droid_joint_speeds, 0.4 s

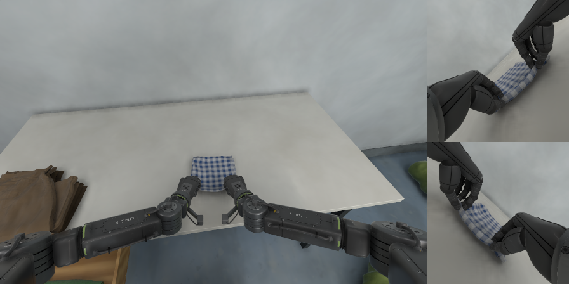R joints 39 35 -85 100 -25 -48 90, 513 -48 823, 43 17 -89, 85 26 46, 0, tips 12 31 106, 16 44 106, 3 44 107, -11 39 102, -23 40 92. L joints 34 36 -79 102 -26 -49 87, 508 60 824, 43 -15 -89, -86 22 -46, 1, tips 13 -34 104, 17 -47 105, 4 -48 105, -11 -43 102, -23 -43 92. Torso joints 781. Base. Head 0 46. Camera 134 0 1453, 70 0 -72, 0 -100 0

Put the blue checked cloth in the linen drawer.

[-0.30, 0.15, 0.05, 0.20, -0.55, 0.01, 0.27, 0.99, 0.000, 0.000, 0.000, 0.000, 0.000, 0.000, 0.000, 0.000, 0.000, 0.000, 0.000, 0.000, 0.000, 0.000, 0.000, -0.33, 0.04, 0.03, 0.20, -0.55, -0.19, 0.25, 1.00, 0.000, 0.000, 0.000, 0.000, 0.000, 0.000, 0.001, 0.003, 0.000, 0.000, 0.000, 0.000, 0.000, 0.000, 0.000, 0.001, 0.000, 0.000, 0.000, 0.00, 0.00]
